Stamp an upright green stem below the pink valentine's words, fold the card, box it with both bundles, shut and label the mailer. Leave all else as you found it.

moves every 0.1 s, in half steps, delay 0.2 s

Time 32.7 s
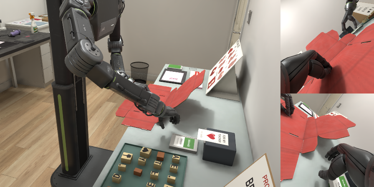C526 R539647479517598514576478561040t513513604i518566605m503565605r490566602l477568592e461563439 L519654549554581475428559535000t513460602i518454606m503457606r489462602l476461592e467605638

hold
hold
hold
L507484502502502506500m500503499l500499500
L511466503505504511500t500507502i500501499m500497500r499495501l498494501
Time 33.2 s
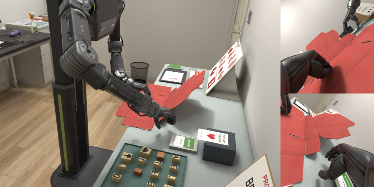C526 R536648480520597513580476555040t513513604i518566605m503565605r490566602l477568592e457564439 L519654549554581475428559535000t513460602i518454606m503457606r489462602l476461592e467605638

L516460504511508518500t500518503i500487501m500488501r498480502l498483502
L516468504513510523500t500524502i501481500m500479501r500476502l500475500
L518478503516512525500i500483499m500485499r500482500l502480499
L519484501516514527500i499490499m500489499r502492498l502490498e556490513
L519488501516514527500r501494498l501495499
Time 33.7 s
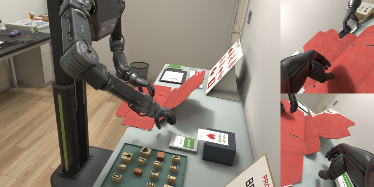C526 R536648480520597513580476555040t513513604i518566605m503565605r490566602l477568592e457564439 L522649549544587478423549541026t513480605i518441607m503442606r488442604l475440593e469604640

L519490501517514528500i500498500
L519490501517514528500r500497500
L520490503517514528500t500501500
L520494503519514530500
L518502503522516531500
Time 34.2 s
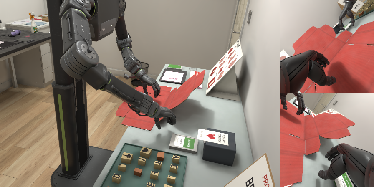C526 R536648480520597513580476555040t513513604i518566605m503565605r490566602l477568592e457564439 L526648549524596485420528553039t512487605i518434606m503435605r489434602l476432592e481602642

L515514502523516529500
L513526502520514525500
L509536502514510519500
L504542501
R499498502 L501532502
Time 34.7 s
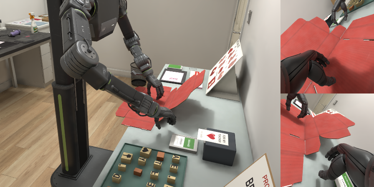C526 R536648480520597513580476555040t513513604i518566605m503565605r490566602l477568592e457564439 L529650550503600498423504564040t512487605i518434606m503435605r489434602l476432592e493599640

hold
hold
Lt501499500
Lm501500500
hold
R500504523499504502500
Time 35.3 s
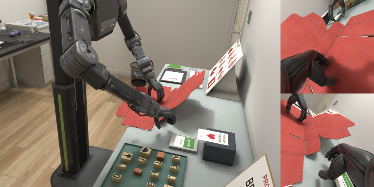C526 R536648480520597513580476555040t513513604i518566605m503565605r490566602l477568592e457564439 L529653550500600500424500565041t512488605i518435605m503435605r489434602l476432592e495599639

R498512559496512509500
R488512574496516507500e582458509 Lt501498500
R473504564499518502500e547472505
R453494545504516491500 Lt502498500i499500500m500499501
R438486531512512478500
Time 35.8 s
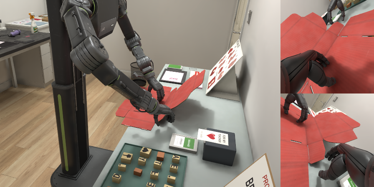C526 R535650489518598511584479550040t513513604i518566605m503565605r490566602l477568592e466560440 L529653550500600499424500565041t512488605i518435605m504435605r489434602l476432592e495599639

R430478533513510473500 Lt501497500i499499500
R432474547510510476500 L497514503t502497500m499498501
R451472568506512484500
R480474587504514491500 Lt502497500
R508482593501514498500i501499500 Lt503497500
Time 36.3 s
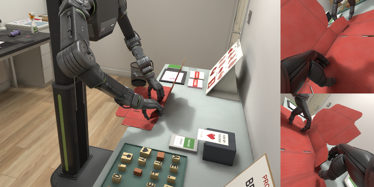C526 R523646497532594515584465540040t513513604i517566605m503565605r490566602l477568592e455564438 L529653550500600500424500565041t512488604i517434605m503435605r489434602l476432592e495599639

R534494594500512500500
R549510588501510502500 Lt503496500
R559526581500510500500
R536520546i500501500
R491494492500500500500 Lt504496500
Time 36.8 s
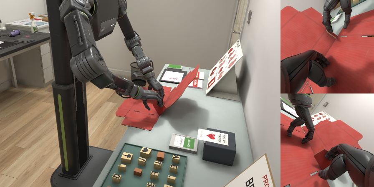C526 R527645515535593513587463532039t513513604i518564605m503565605r490566602l477568592e463570444 L529653550500600500424500566041t512488604i517434605m503434605r489434602l476432592e495599639

R446476449499494498500i500502500 Li501500500m500498501
R414476435500494494500
R398486463500504487500
R386492510503516480500 Lt504495500
R382494551505528476500
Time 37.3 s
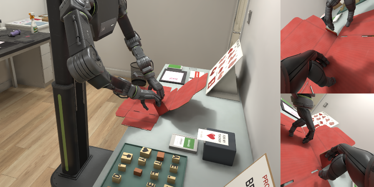C526 R522643512537592513586461532040t513513604i518566605m503565605r490566602l477568592e461570443 L529653550500600500424500566041t512488604i518434605m504434605r489434602l476432592e495599639

R378492573506534471500
R376492582506536471500e428598567
R375492584506536469500e406602584
R384504582506534471500e389598599
R400528577505532474500e385588613 Li500501500m499498501
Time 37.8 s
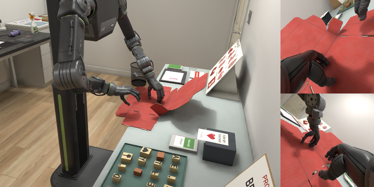C526 R498642522554584507582445514040t513513604i518566605m503565605r490566602l477568592e447581447 L529653550500600500424500566041t512487604i518434605m504434605r489434602l476432592e495599639

R435560563503524480500e399570613 Lt504495500
R477590544e426554603
R518588520501506496500e451536577
R551560498e472520546
R554518486e480504516 Lm499499501
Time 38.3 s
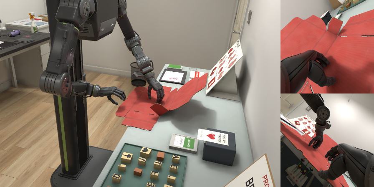C526 R484651534567574498574433499040t513513604i518566605m503565605r490566602l477568592e426598468 L529653550500600500424500566040t512487604i518434605m504433605r489434602l476432592e495599638

R534478488501500504500 Lt505496500i499502501
R517452493500500508500 Lm499500502
R515438494501502516500
R527438492501500525500
R541446490501500533500t499503500 Lt501498500
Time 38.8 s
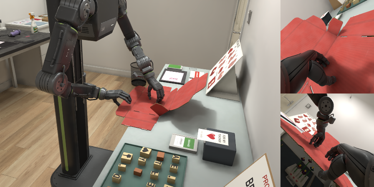C526 R491652533565576498576435498042t513511604i518566605m503565605r490566602l477568592e421600472 L529653550500600499425501566037t515485604i517435606m503435606r489434602l476432592e495599639

R540460493502498529500t499506500 Lt500499500
R526476497501498518500t499508500 Lt499500500i500501499m500499500
Rt499509500 Lt499501500
R506494500t500510500 Lt498501500i501501499
Rt500511500 Lt498502501m500500501
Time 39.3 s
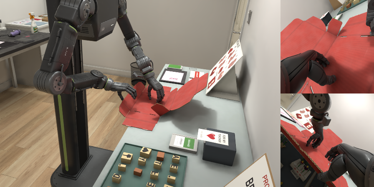C526 R496644532551586499586449498046t512507605i518566605m503565605r490566602l477568592e421597468 L529653549501600499424501565037t516484604i517434606m503434605r489434602l476432592e495599639

Rt501512499 Lt497503501
Lt496503501
Rt501512499 Lt496504501i500499501
Lt495505501
R506502500501500502500t501508499i500503500m500504500r500503500l500503500 Lt495506500m501501501
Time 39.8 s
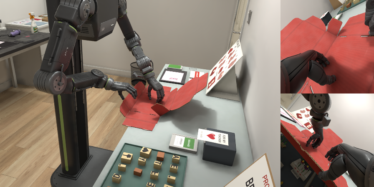C526 R497644531550586499586450498042t512511605i518566605m503565605r490566602l477568592e421597467 L529653549500600499424500565037t515484605i518435605m503434605r489434602l476432592e495599638

R527518498500500513500t501501500i500509500m500510500r500509500l500508499 Lt494506500
R547536497500500523500t501493501i500514500m500514500r500514500l500512497 Lt494507499i500500499
R559552495500498529500t500486501i500516500m500516500r500516500l500513495 Li499500499
R558560493501498533500t499483498m500515500r500513500l500512495 Lt494507500
R544560493501498531500t499488497i500508499
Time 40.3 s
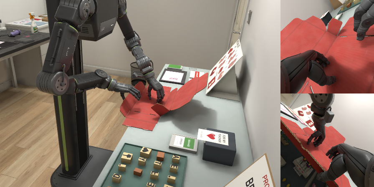C526 R500647531544590499590456498062t513503605i518578606m503577606r490578603l477578590e424598468 L529653550500600499424501565039t513486604i518435605m503434605r489434602l476432592e495599638

R526554495502500529500t500493498r500505500
R515536496502500527500 Lt500506500m501502500
R512516497500500529500t500501500
R512502499501500531500t501504501 Lt504507501m502502501
R512496499499502534500t502507502 Lt505507501
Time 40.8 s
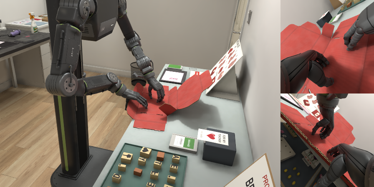C526 R506657530525597500597475499081t512482600i518587605m503590606r489590603l477588586e432600469 L529653550501600500424501565039t507486604i517435605m503434605r489434602l476432592e495599638

R512496499499502534500t502508503 Lt506506502i501500501m501502501
R512496499499500532500t502508503e497516532 Lt507506501
R508500498499500525500t502508503e478520540 Lt508506501
Rm500500501
Rt501505502 Lt508504500
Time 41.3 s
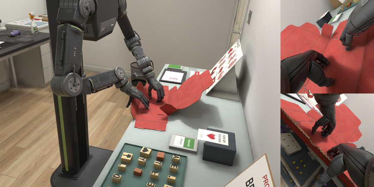C526 R507654530506600500600494499081t513488602i518588605m503589605r489590603l477588586e437601469 L529653550501600500424501565041t508488604i518435606m504435605r489434602l476432592e495599638

Lt508504500
Rt499502501m500500501 Lt507503500i500500499m500502500
Lt502500500
R504508501t499500500i500494501m500493501r500494500l500496502e493508519 Lt499493500i500503500m499502500
R506508500500502508500t499499500i500489501m500488501r500489500l500492504e470516546 Lt499486499i500506500m499504500
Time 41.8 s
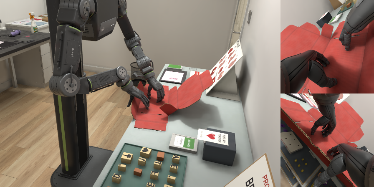C526 R507654530503600500600497499081t514492604i518588605m503589605r489590603l477588586e433602473 L529653550501600499424501565044t514491604i518435605m504434605r489434602l476432592e495599639

R511508501i500490500m500487501r500490499l500492504e450524577 Lt500479497i500509499m500506499
R508508500500502508500i500493499m500487501r500490499e439524599 Lt500481497
R508510500500502508500t500508502i500502500m500498500r500499500l500499501e438522616 Lt501487498i500503500m500502500
R508510500498502509500t501527504i499495502m501495501e444516631 Lt501492499i500498500m500498500
R510510497498502509500t502544501i499484502m501490501e452508643 Lt500499501i500496501m500497501
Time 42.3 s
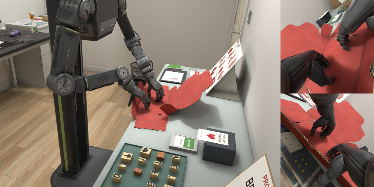C526 R508654531501600501600499499077t512490603i518576606m503582605r490576602l477579590e426605483 L528654550499600500424500565029t512483604i518442604m504439604r489434602l476432592e495599639

R510512497498502509500t503544496i499480500m501490500e464500654 Lt500504501i500494501
R505514496497502511500t503534492i499480498m500488498r500499500e479494635 Lt500506501m500497501
R503516497t504527483i499467490m500476495r500494500l500495501e495494597 Lt499507501i500494501
R506516498497502511500t502520489i500471493m500481498r500488500l500490501e506496565 Lt499508501i500494501m500496501
R510516497t501511494i500481496m500491500r500484500l500486501e515498550 Li500494501
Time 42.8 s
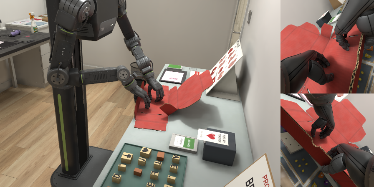C526 R510653531498600501600502498030t513526606i517570607m504568604r489578602l477578590e416607509 L528654550500600499424500565023t514476603i518442604m504439604r489434602l476432592e495599638

R513508500498502509500t500497500i501504502m500502502r500482500l500485499e516500541 Lt499508501i500495501
R508508500t500495501i500510503m500505502l500489499e512500528
Rt500495501i500508502
Rt500495501i500508502m500505502l500498500
Rt500495501i500508502m500506502
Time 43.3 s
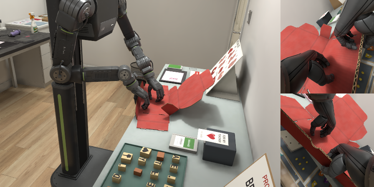C526 R511654530495600500600505497014t513525603i517549603m504554603r489557602l477558591e416606520 L529654550500600499424501565027t513479603i517440604m503437604r489434602l476432592e495599639

Rt500496500i500509502
Rt500497500
Rt500498500
Rt500498500
R502506499500502500500i501508502m500506502
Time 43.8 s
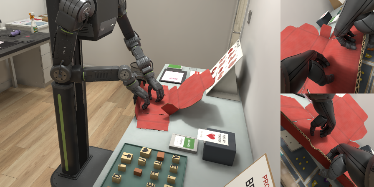C526 R511654530494600500600506497023t512517604i517551603m504555603r490555602l477557592e417606520 L529654550500600499424501565028t513479603i517440604m503437604r489434602l476432592e495599639

R495490497500504487500i501510502m500507502r500502500l500503500e475494484
R484470496498506473500t500499500i500512502m500509502r500507500l500507500e447486469
R476452495497508461500t500498500i500509501m500507500r500510500l500509500e429476462
R474444495497508455500m500504500r500508500l500508500e423470466
R479444494497508453500e431468476
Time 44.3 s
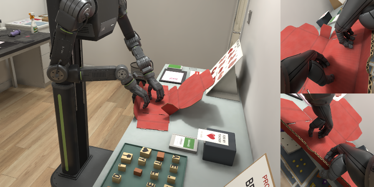C526 R510651530503600499600497495036t512514604i518562605m504562605r489560602l477562592e413605518 L529654550500600499424500565028t513480603i517441604m504438604r489434602l476432592e495599639

R487450491495510454500e440468488
R497456488493510454500t500501501e451470504
R504462486493512454500e460470526
R508464483490512453500t500505500e467470551
R509466481490512453500t500507500e476466582
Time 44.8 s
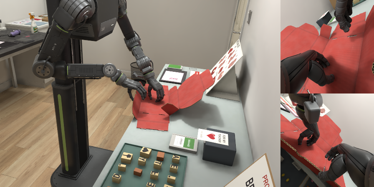C526 R507640527535593494593464488044t513509605i518565605m504565605r489566602l477568592e399599514 L529654550500600499424500565028t513480603i517441604m504437604r489434602l476432592e495599639

R509470481492508457500e485468584
R510478483493504460500t500507499e494488523
R514478477493494462500t500504499e501514433
R519474465495486462500t500499500e512530355
R522474454497474468500
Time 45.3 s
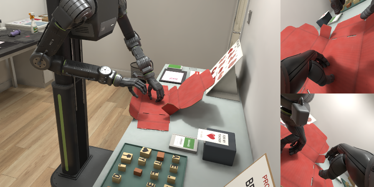C526 R510633523562578486576437485037t513515604i518565605m504565605r489566602l477568592e394593525 L529654550500600499424501565029t513480603i517440604m504437604r489434602l476432592e495599639

R524482447498464478500
R524490447499456490500
R523496452499452498500
R522498454501452502500
R522498454499452504500
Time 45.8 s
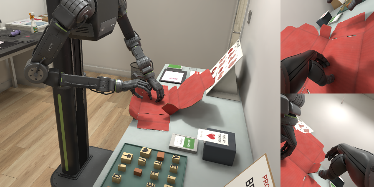C526 R515629515576565501565424502039t513513605i518565605m504565605r489566602l477568592e398597494 L529654550500600499424501565029t513480603i517440604m504437604r489434602l476432592e495599639

R522498454500452506500
R522500454498452507500
R525500451497454511500
R529502448494456516500
R533504449491464526500 L498506507
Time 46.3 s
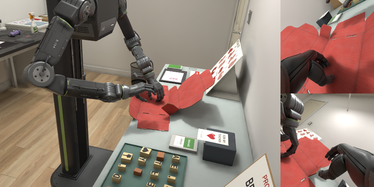C526 R519628507569567526563426525039t513513605i518565605m504565605r489566602l477568592e415587458 L529654550500600499424501565029t513481603i517441604m504437604r489434602l476432592e495599639

R536506452485472534500 L500498513
R538506460480484539500 L501488518502498499500
R536506467477494542500 L503476524502496499500t500503501
R534504475477502542500 L502470527500496500500t500503500i500498500
R532504482476506540500 L503470530500496500500t500502500
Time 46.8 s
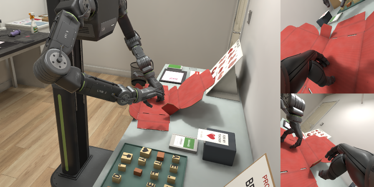C526 R526630498548582532569443544039t513513605i518565605m504565605r489566602l477568592e434571440 L529653551500600500424500565037t512485604i517436605m504435605r489434602l476432592e495599640

R531506485476510540500 L505478538500496500500t500501500e508480533
R532510487476514538500 L507488544500494500500e505476538
R532512487476518538500 L508494550500494500500
R530514489477522536500 L507496552500494500500
R527518492478528533500 L506500550500494500500
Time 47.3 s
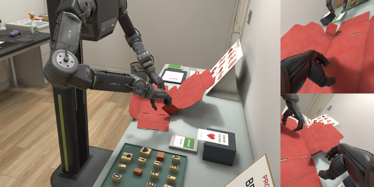C526 R533633493523596515584473547039t513513605i518565605m504565605r489566602l477568592e441572441 L530648559500600500422500562039t512487604i517435605m504435605r489434602l476432592e496595646

R523520493482532530500 L505504546
R522520496483536528500 L506506542500496500500
R522522496484540525500 L505508540500496500500
R520526498484540523500 L504510536500496500500
R521530500484540523500 L503514530500496500500
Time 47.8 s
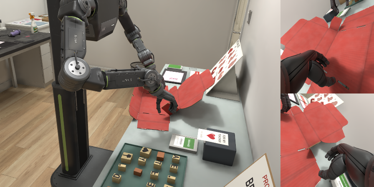C526 R538637491501600499595499530039t513513605i518565605m504565605r489566602l477568592e449580447 L532649568500600500420500559039t512487604i517435605m504435605r489434602l476432592e494590654

R517540501487534518500 L502516520
R511552501489526514500 L501518512
R506562500492516509500 L499520504
R500566500 L496522501
R492554500 L496516501
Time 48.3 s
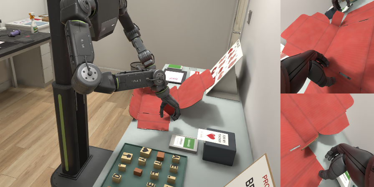C526 R541645490486599491599514506039t513513605i518565605m504565605r489566602l477568592e458588456 L533652573500600500418500558039t512487604i517435605m504435605r489434602l476432592e493588657

R482532503
R470512503500504500500 L498506501500504500500
R461502503500508500500 L498506501502508499500m500499501
R453502503500512500500 L498506501502512499500
R451502504500514500500 L499506502500514500500t500500501i501499501
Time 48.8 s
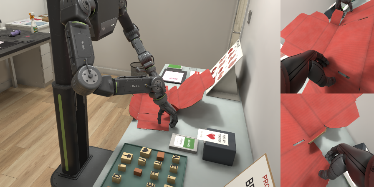C526 R538653490484598490599516502039t513513605i518566605m504565605r489566602l477568592e457591459 L532653573500600500419500559039t513487604i517435605m503435605r489434602l476432592e492589657

R449502502500516500500 L499506502500514500500m500498501
R449502502500516500500 L498508501500516500500
R449502502500514500500 L498508501500516500500
R449500504501514502500 L498508501500516500500
R467478501501512502500i501498501 L499508502500512500500
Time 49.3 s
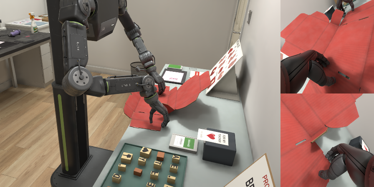C526 R529653491485598492599515492040t513513605i517567605m504565605r489566602l477568592e449592458 L532653573500600500425500566039t512487605i518435606m504435605r489434602l476432592e494587658

R493444498 Li500498500m499498500
R509438495i500498500
R512456497
Ri500501499 Lt500501500
Ri500501500 Lm500499500
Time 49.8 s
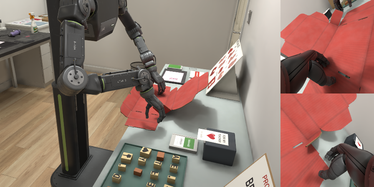C526 R525646490484598493598515486039t513513605i518565606m504565605r489566602l477568592e446591456 L532653573500600500429500571040t513487605i518435606m503434605r489434602l476432592e496585658

Lt499501499
Lm501499500
R493494504501498496500 L498502499500502500500t499504499i500494499m501495500r500496500l501496500
R477484515501494483500 L497488488502506499500t499511500i500486499m501489500r500491500l500491499
R460472526504490470500 L495474476502512499500t499519500i500479499m500481500r500486500l500488497
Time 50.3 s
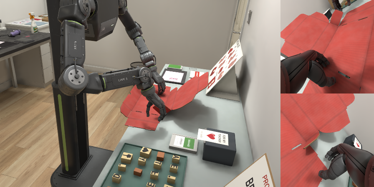C526 R525644490483598493598516486040t513513605i518566606m504565605r489566602l477568592e446590455 L532653573500600499430501571041t513487604i518435605m503433605r489434602l476432592e496585658

R448464536503488462500 L496466464500518500500m500482499r500487500l500490496
R443460540504486457500 L494468458500522500500t500507500i500495500m500493500
R441460542506484457500 L494480452500524500500i500501501m500501500l500497499
R440462545506484457500 L494488450500526500500
R437466554506486457500 L495494445500528500500
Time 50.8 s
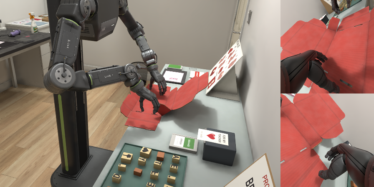C526 R518638496506600495600493493040t513513605i518566606m504565605r489566602l477568592e435588453 L532649567500600500437500578078t512506604i518415605m504414605r489417602l477418588e499585657

R429472564504488457500e411490522 L495496445500528500500i500501500
R420482584502492458500e405506546 L494498443500528500500
R413494596501494460500e401516568 L495498445500528500500
R412500605501498462500e400522587 L494498443498528501500
R411506609500498465500e407518594 L493500448498528501500
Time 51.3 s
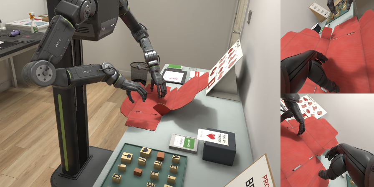C526 R505632508536593500593464501040t513513605i518566606m504565605r489566602l477568592e417585454 L531648556500600501454500589076t512505604i518417605m504417605r489417602l477417588e506587649

R412510611501500466500e421514592 L495508456500524500500
R422524604501500468500 L496518466500518500500
R449556583501498475500 L497526476500512500500
R487580554501498483500 L497528484500508500500
R528578523 L497532490
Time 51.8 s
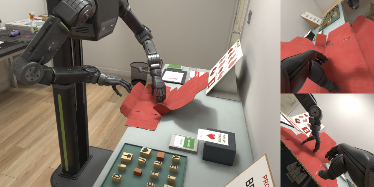C526 R489635529557582500582443501040t513513605i518566606m504565605r489566602l477568592e399588472 L530650546500600500470500595076t512505604i518417605m504417605r489417602l477417588e512588640

R552552501500498500500 L499530496
R554514491501500510500
R547484489500500521500 L499516502
R545468489500500529500 Lt501499500
R547466489500500537500 L499514502m500499502
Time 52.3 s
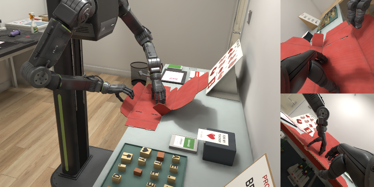C526 R495645533559580500580441501040t513513605i518566606m504565605r489566602l477568592e403595480 L530654544501600499472501596075t512505604i518417605m504418604r489417602l477417588e512589638

R547474490502500541500
R546482493500498544500
R544490493500498544500t499504499 Lt501498501m500498502
R538494495500498542500t498506499
R526496497500498529500t498508499 Lt502498501
